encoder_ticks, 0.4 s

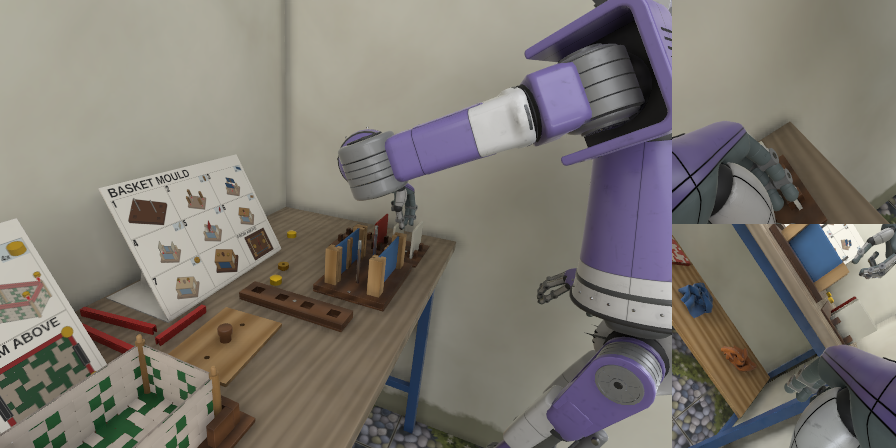R joints -54 19 -4 118 7 -1 -28, 96 -201 769, 31 -18 -93, 80 58 16, 96, tips 15 -12 123, 21 106 124, 4 106 125, -13 107 122. L joints 72 40 -75 92 94 -56 -30, 433 51 941, -17 -6 -98, -27 96 -1, 19, tips 15 -30 124, 24 -64 125, 6 -64 125, -10 -40 66. Torso joints 515. Base. Camera -193 823 1303, 71 -61 -36, -64 -77 4
1435,2259,2005,3394,2129,2038,1732,96,15,-12,123,21,106,124,4,106,125,-13,107,122,2868,2500,1196,3098,3116,1408,1706,19,15,-30,124,24,-64,125,6,-64,125,-10,-40,66,515,0,0,2048

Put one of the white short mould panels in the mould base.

1435,2259,2006,3394,2129,2038,1732,96,15,-12,123,21,106,124,4,106,125,-13,107,122,2833,2519,1183,3233,2762,1513,2300,19,15,-30,124,24,-63,125,6,-64,125,-10,-40,66,515,0,0,2048
